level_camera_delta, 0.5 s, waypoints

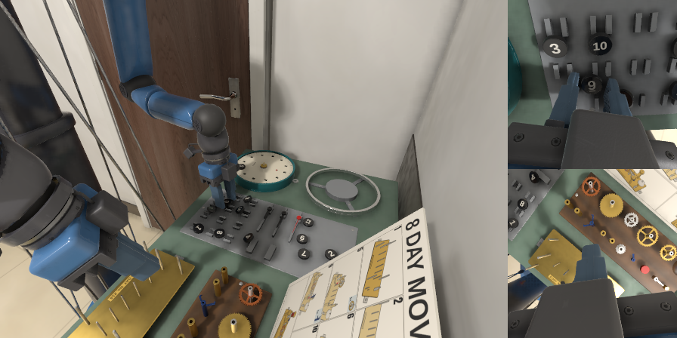R -146 288 204, 41 89 19, 43 0 -90, 0. L -84 453 529, 10 99 -8, -62 0 -78, 34. Base. Camera 477, -1 56 83, 100 2 0

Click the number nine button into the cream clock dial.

R500500500 L501500500500500500466 B500500500
